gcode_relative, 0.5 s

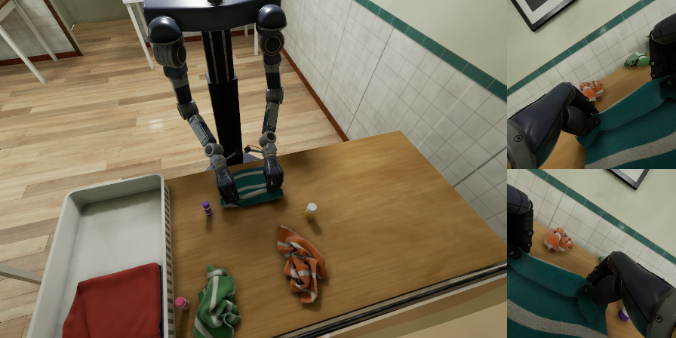R 549 -75 857, 56 17 -81, 82 0 57, 0, tips 18 34 124, 21 50 125, 2 48 126, -13 47 122, -28 49 109. L 548 79 857, 56 -17 -81, -82 0 -57, 1, tips 16 -33 124, 21 -49 125, 2 -48 126, -13 -47 122, -28 -49 109. Base. Camera 1046 -119 1733, -58 15 -80, 26 97 -1

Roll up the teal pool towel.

T1 G91 G1 X-27.6 Y-1.0 Z0.3 A0.2 B-4.3 C0.0 S0.1
T2 G91 G1 X-25.3 Y0.0 Z2.0 A-0.3 B-4.3 C0.0 S0.0
